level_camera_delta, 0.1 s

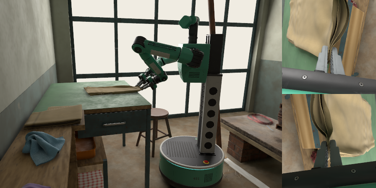R -30 400 1870, -64 54 -54, -55 -82 -17, 6. L 11 391 1741, -83 54 12, 55 82 16, 7. Base. Camera 1225, 0 25 97, 100 -1 0

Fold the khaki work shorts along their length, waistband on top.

R504492501 L503493501500500499501 B500500500
